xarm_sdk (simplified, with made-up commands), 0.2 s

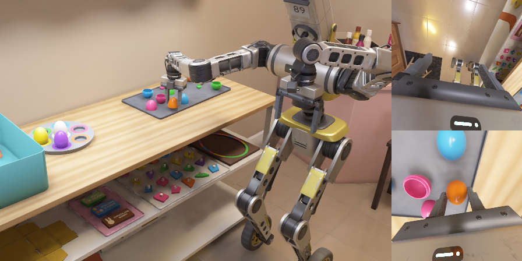R 226 -552 40, 0 0 -100, -38 93 0, 48. L 499 235 328, 0 0 -100, 0 -100 0, 110. Base. Camera 1538 805 882, -65 -60 -46, -69 72 5
right.set_servo_cartesian([225.6, -552.0, 40.4, 180.0, 0.3, -157.7])
right.set_gripper_position(367)
left.set_servo_cartesian([499.5, 235.3, 328.1, 180.0, 0.0, 0.0])
left.set_gripper_position(850)
base.move(0.0, 0.0, 0.0)

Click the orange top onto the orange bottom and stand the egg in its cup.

right.set_servo_cartesian([202.7, -566.7, 78.4, 179.9, 0.3, -157.7])
right.set_gripper_position(348)
left.set_servo_cartesian([499.4, 235.3, 328.1, 180.0, 0.0, 0.0])
base.move(0.1, 0.0, 0.0)
